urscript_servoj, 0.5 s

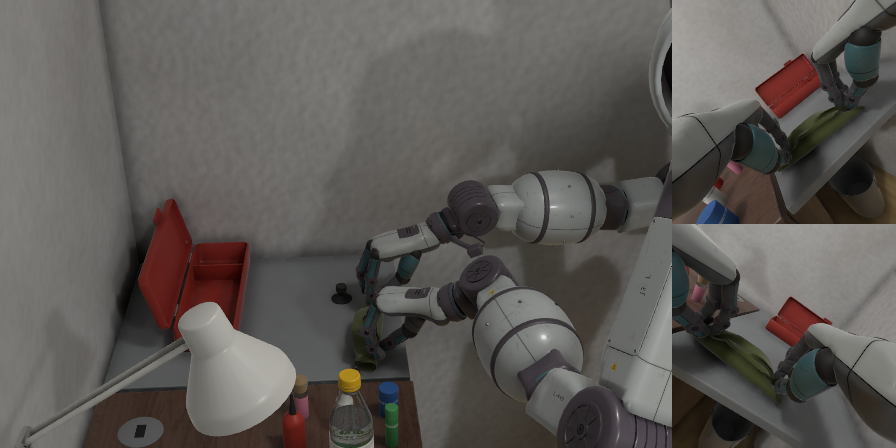R joints 8 22 -28 108 11 -39 10, 584 -47 41, 34 16 -93, 84 40 38, 0, tips 24 48 154, 32 65 155, 7 59 154. L joints 17 39 -57 116 -28 -67 77, 520 107 39, 38 4 -92, -92 -6 -38, 0, tips 24 -58 151, 30 -76 153, 6 -55 152. Torso joints 568. Base. Camera 69 1449 1043, 32 -82 -47, -94 -35 -4
servoj([0.1321, 0.3802, -0.4866, 1.8841, 0.1851, -0.6804, 0.1805]) # right
rq_move(255) # right
set_thumb([0.024, 0.048, 0.154]) # right
set_index([0.032, 0.065, 0.155]) # right
set_middle([0.007, 0.059, 0.154]) # right
servoj([0.2992, 0.6742, -0.9965, 2.0328, -0.4963, -1.1685, 1.3456]) # left
rq_move(255) # left
set_thumb([0.024, -0.058, 0.151]) # left
set_index([0.030, -0.076, 0.153]) # left
set_middle([0.006, -0.055, 0.152]) # left
set_torso([0.568])
set_base([0.000, 0.000, 0.0000])

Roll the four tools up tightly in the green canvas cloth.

servoj([0.1220, 0.3839, -0.4850, 1.8846, 0.1841, -0.6716, 0.1804]) # right
rq_move(254) # right
set_thumb([0.025, 0.078, 0.141]) # right
set_index([0.029, 0.044, 0.145]) # right
set_middle([0.007, 0.051, 0.149]) # right
servoj([0.2901, 0.6730, -0.9986, 2.0304, -0.5080, -1.1666, 1.3519]) # left
rq_move(254) # left
set_thumb([0.025, -0.079, 0.141]) # left
set_index([0.030, -0.064, 0.149]) # left
set_middle([0.007, -0.051, 0.149]) # left
